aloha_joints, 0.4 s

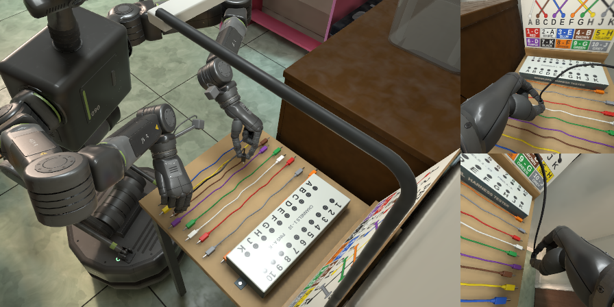R joints 124 27 -115 129 76 -103 131, 412 -163 98, -6 -20 -98, 81 -59 8, 0, tips 15 37 124, 16 59 126, 6 45 63, -10 42 56, -22 42 51. L joints 102 42 -94 123 47 -64 114, 506 37 118, 9 -51 -85, -98 -17 0, 0, tips 16 -37 125, 16 -59 126, 7 -45 63, -10 -43 56, -22 -41 51. Torso joints 176. Base. Camera 714 -543 900, -24 57 -79, 92 39 0
[1.777, 0.730, -1.635, 2.155, 0.819, -1.125, 1.983, 0.00, 0.016, -0.037, 0.125, 0.016, -0.059, 0.126, 0.007, -0.045, 0.063, -0.010, -0.043, 0.056, -0.022, -0.041, 0.051, 2.170, 0.463, -2.004, 2.258, 1.328, -1.791, 2.290, 0.00, 0.015, 0.037, 0.124, 0.016, 0.059, 0.126, 0.006, 0.045, 0.063, -0.010, 0.042, 0.056, -0.022, 0.042, 0.051, 0.176, 0.000, 0.000, 0.000]

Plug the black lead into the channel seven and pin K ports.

[1.804, 0.499, -1.604, 1.942, 0.838, -1.226, 2.055, 0.00, 0.016, -0.047, 0.122, 0.018, -0.048, 0.122, 0.007, -0.045, 0.063, -0.010, -0.042, 0.056, -0.022, -0.041, 0.051, 2.203, 0.686, -1.991, 2.250, 1.165, -1.680, 2.324, 0.00, 0.017, 0.046, 0.121, 0.018, 0.049, 0.123, 0.006, 0.045, 0.062, -0.011, 0.042, 0.056, -0.022, 0.042, 0.050, 0.176, 0.000, 0.000, 0.000]
